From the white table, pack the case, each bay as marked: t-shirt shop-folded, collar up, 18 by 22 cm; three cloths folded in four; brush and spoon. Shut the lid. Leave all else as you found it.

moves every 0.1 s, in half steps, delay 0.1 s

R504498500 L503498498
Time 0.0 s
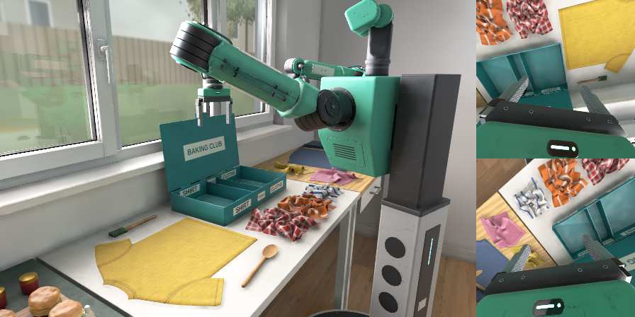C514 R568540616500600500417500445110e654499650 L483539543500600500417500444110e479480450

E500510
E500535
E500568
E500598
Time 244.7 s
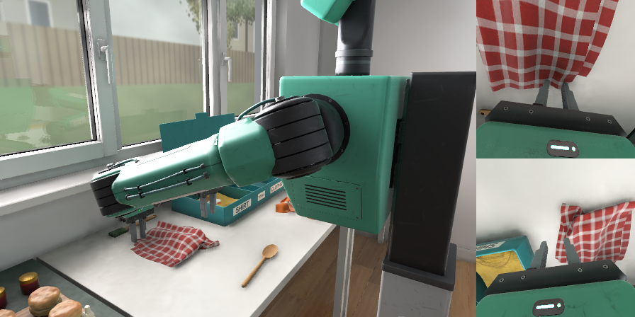C514 R478613506500600500442500419034e549541564 L417633501500600499442499418025e439558413

hold
L503508498
hold
L503508498500500500496
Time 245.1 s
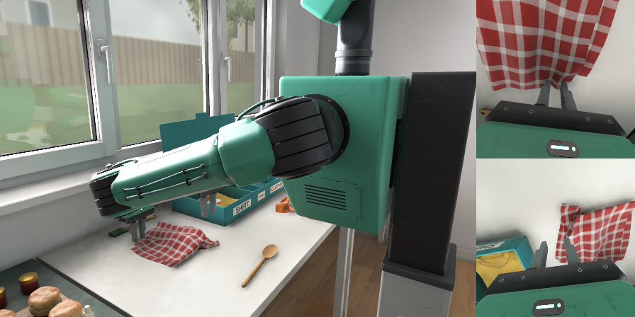C514 R478614506500600500442500419034e549541564 L417633501499600500442499418021e439558412

hold
L504508499
hold
L504508499502500499495
hold
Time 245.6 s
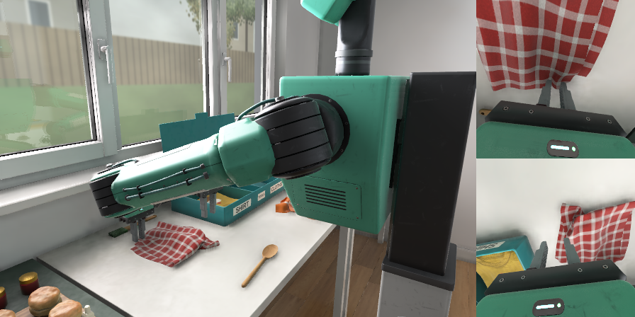C514 R478614506500600500442500419034e549541564 L417633501499600500442499418013e439558412

hold
hold
L504506499502500499496
hold
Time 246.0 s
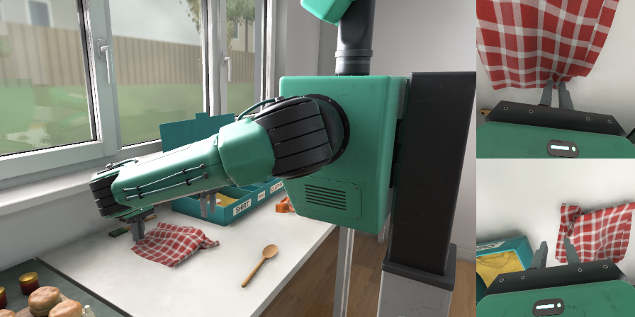C514 R478614506500600500442500419034e549541564 L417633501499600500442500418009e439558412

L503508498
hold
L504508499500500500497
hold
L504508499499500498505
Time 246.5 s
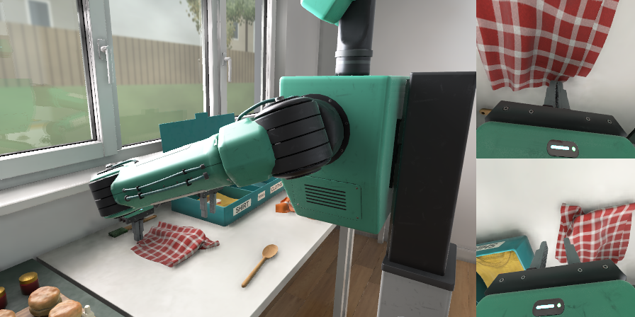C514 R478613506500600500442500419034e549541564 L417633501499600500442499418003e439558412

hold
L503508498502500499495
hold
hold
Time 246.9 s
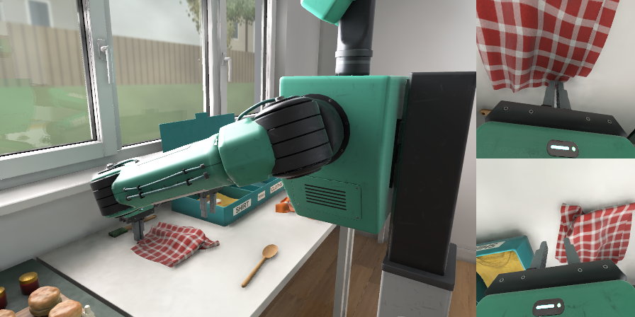C514 R478614506500600500442500419034e549541564 L417633501500600500442500418000e439558412

hold
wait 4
L502502499
L502506499
L503504498
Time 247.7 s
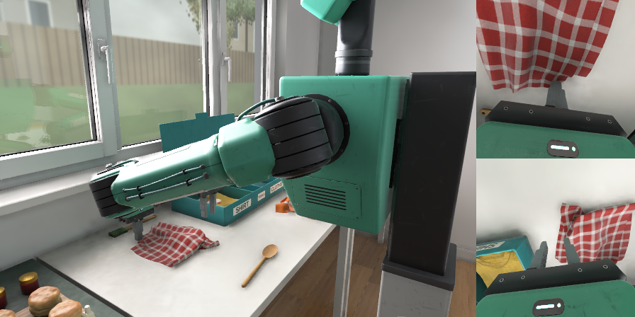C514 R478614506500600500442500419034e549541564 L417633501500600500442500419000e439558412

L504500499500500500510
L504492502500500500508
L505482504500500500518
L508480504
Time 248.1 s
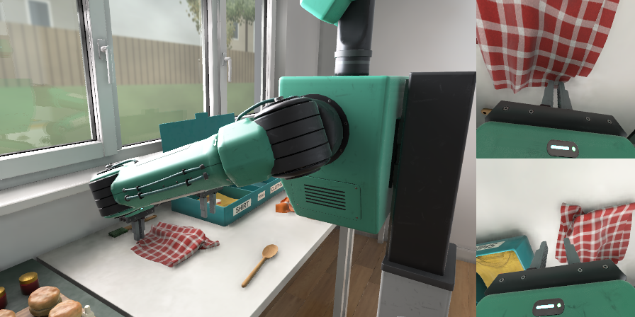C514 R478614506500600500442500419034e549541564 L418632502500600500442500419018e439557412

L508484504500500500514
L509488506
L507492507500500500506
L506496505
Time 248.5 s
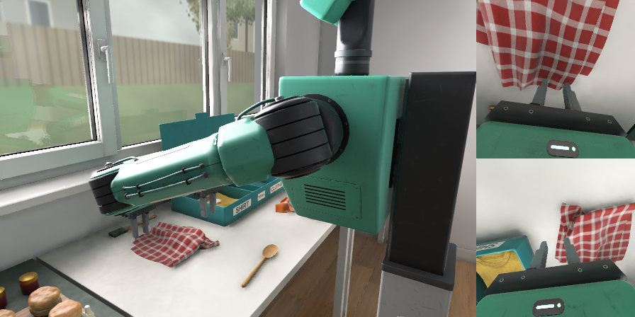C514 R478613506500600500442500419034e549541564 L419630503500600500442500419038e439557413

L507496503
hold
hold
hold
L499500506
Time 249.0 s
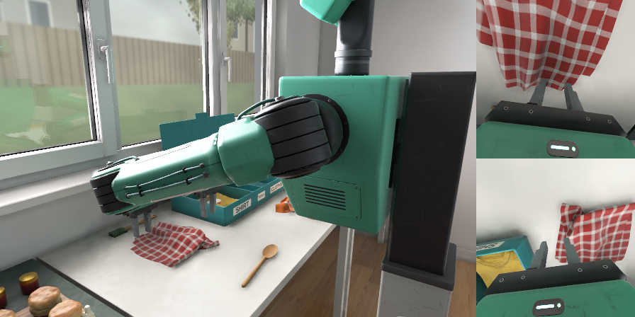C514 R478614506500600500442500419034e549541564 L420629504500600500442500419038e439556414

L498504511
L496508512
L497512510
L498512504
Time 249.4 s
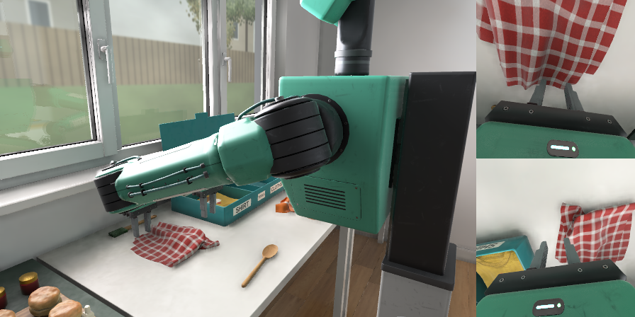C514 R478614506500600500442500419034e549541564 L419631506500600500442500419038e441557417

L500512500
hold
hold
L502498499
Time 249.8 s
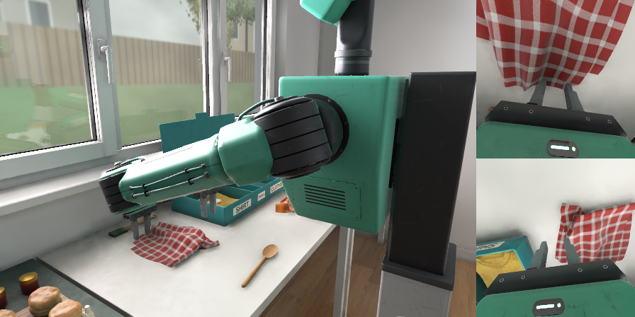C514 R478614506500600500442500419034e549541564 L418633507500600500442500418038e442558418

hold
L502500499
L502502499
L502506499
L500508497
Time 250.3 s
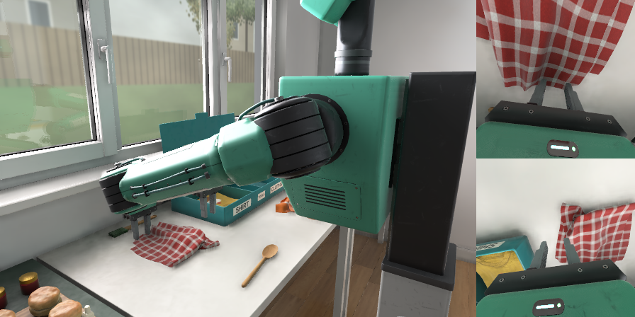C514 R478613506500600500442500419034e549541564 L418633507500600500442500418038e442558419

L500508497501500502497
L502506499502500499490
L503506498502500499500
L503508498502500499509
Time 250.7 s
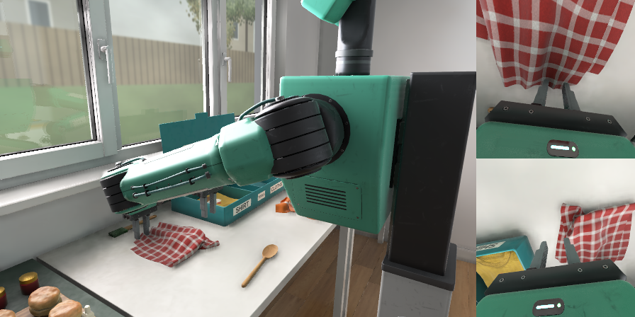C514 R478614506500600500442500419034e549541564 L418633507500600500442500419028e442558419

hold
hold
hold
hold
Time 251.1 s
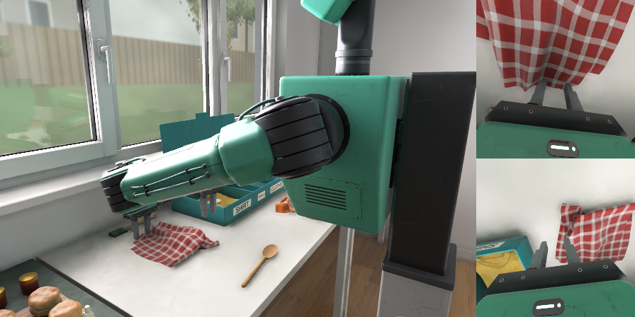C514 R478614506500600500442500419034e549541564 L418633507500600500442500419037e442558419

hold
L502508496500500500500
L502508496498500501500
L502508496497498502500
hold
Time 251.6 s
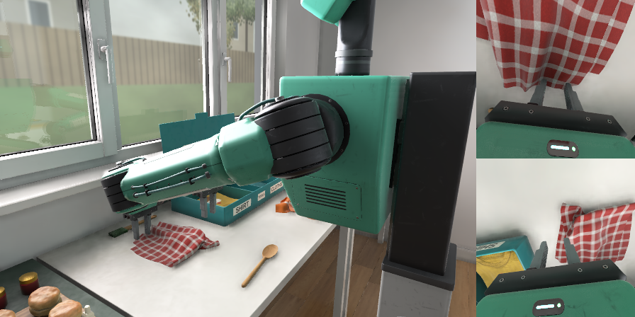C514 R478614506500600500442500419034e549541564 L418633507499600498442498418037e442558420

L502508496500500500500
hold
L502506496
hold
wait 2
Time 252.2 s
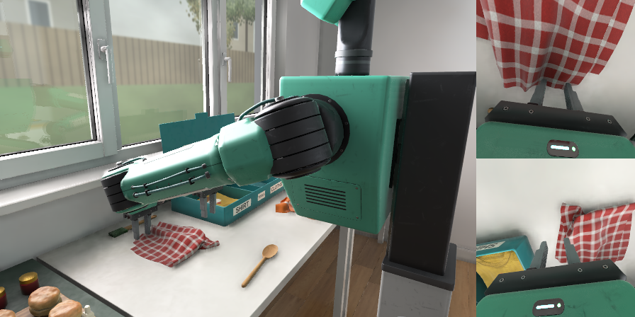C514 R478614506500600500442500419034e549541564 L418633507499600499442498418037e442558419

L502508496502500499500
hold
hold
hold
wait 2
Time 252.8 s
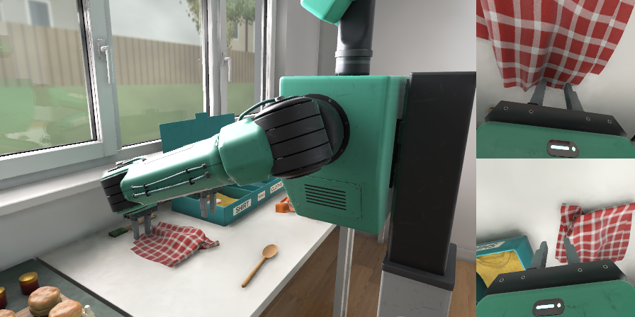C514 R478614506500600500442500419034e549541564 L418633507499600499442499418037e442558419

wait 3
L502506496500500500495
hold
L502508496
hold
L500508497500500500496
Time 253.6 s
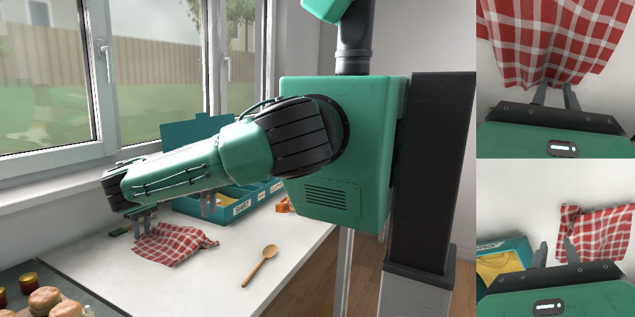C514 R478614506500600500442500419034e549541564 L418633507499600499442498418033e442558419

hold
hold
L502506496
L502506496502500499496
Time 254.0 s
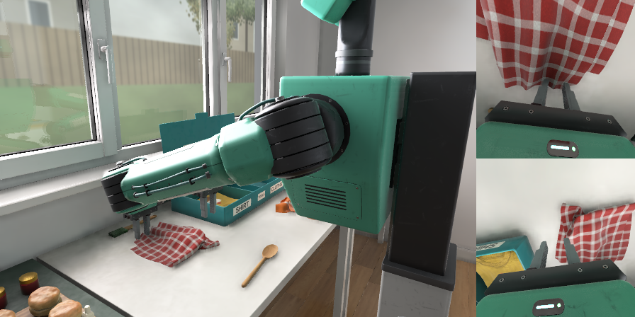C514 R478614506500600500442500419034e549541564 L418633507499600499442498419029e442558419

L500508497
hold
hold
L500506497500500500495
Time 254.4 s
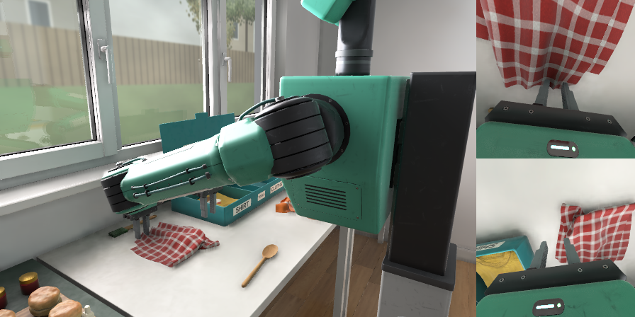C514 R478613506500600500442500419034e549541564 L418633507499600499442499419025e442558419

hold
hold
L502508496
L502508496500500500496
hold
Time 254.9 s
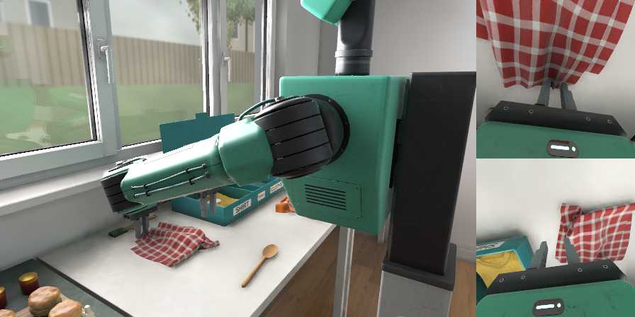C514 R478613506500600500442500419034e549541564 L418633507499600499442498419017e442558419

L502506499
hold
L503508498502498499496
hold
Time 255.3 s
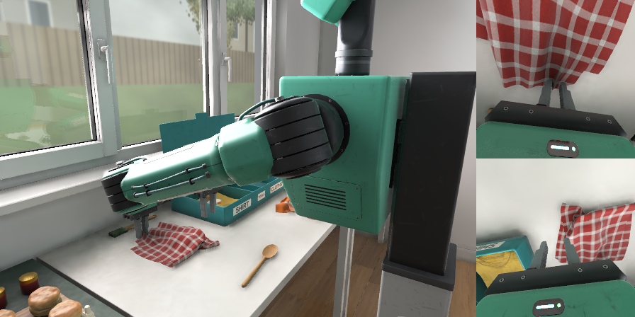C514 R478614506500600500442500419034e549541564 L418633507499600498442498419013e442558419

L502506496
hold
L502508496500500500496
hold
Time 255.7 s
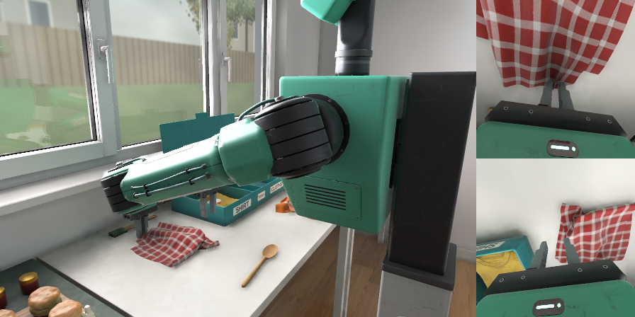C514 R478614506500600500442500419034e549541564 L418633507499600499442499418009e442558419

hold
hold
L503506498502500499497
hold
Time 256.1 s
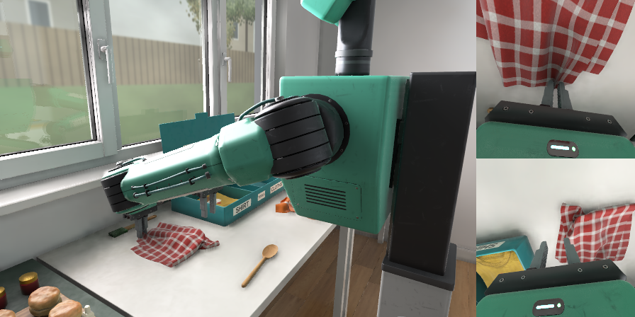C514 R478614506500600500442500419034e549541564 L418633507499600499442499418004e442558419

L500508497500500500504
hold
L502506496500500500495
hold
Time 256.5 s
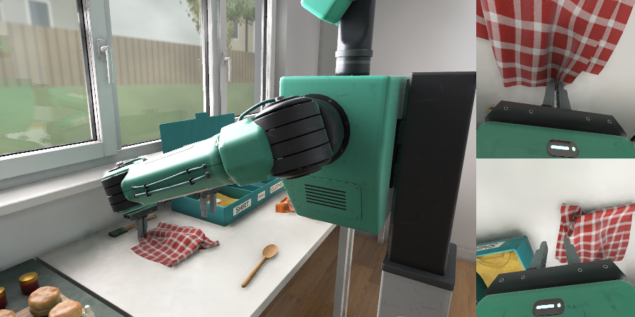C514 R478613506500600500442500419034e549541564 L419633507499600499442498418002e442558419

L500508497
hold
hold
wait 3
L501500494
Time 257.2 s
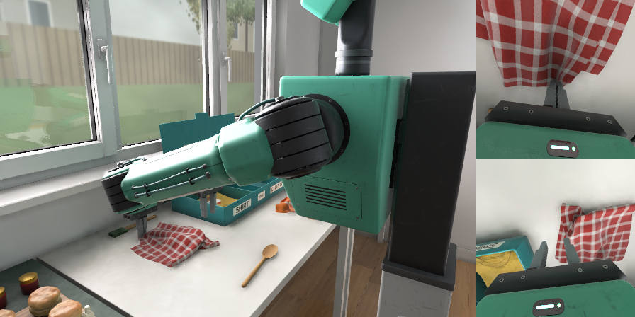C514 R478613506500600500442500419034e549541564 L418633507499600499442498418002e442558419

L499494491
R499498498 L496488491
L499482491502500499500
L499478491
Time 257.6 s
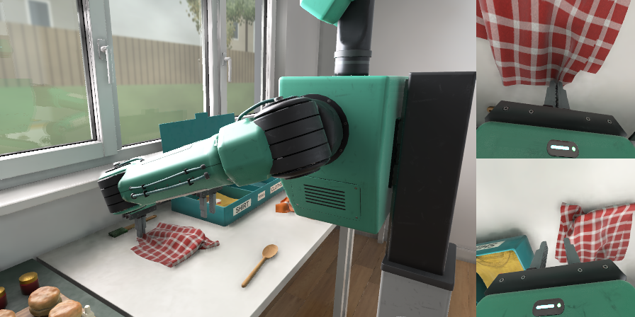C514 R477614506500600500442500419034e549541564 L418631506500600499442499418002e441558417

R500498500 L498478490
R497498500 L498480490
R496498501 L495482489502500499500
R494498502 L494482487
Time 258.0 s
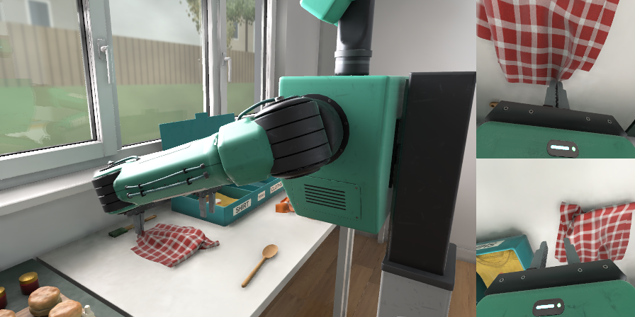C514 R477613506500600500442500419034e548541564 L417628504500600500442500418002e439556414

R493498500 L494484485
R493498500 L493488483
R491498501500498500500 L491492480
R487498502 L487492475
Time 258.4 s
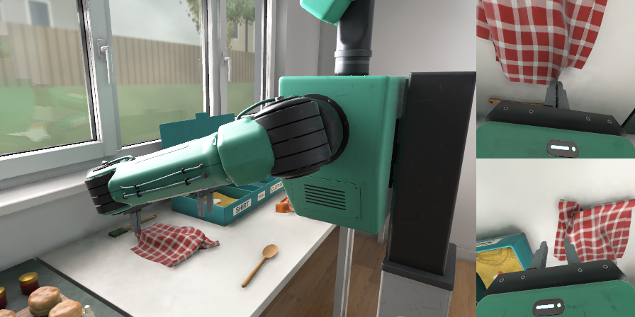C514 R475613507500600500442500418034e547541563 L415625500500600500442500418002e437555410

R485500503502500499503 L484494470
R483500504 L481494467
R482498505500500500500 L482494464
R478498503 L481494462e489492474
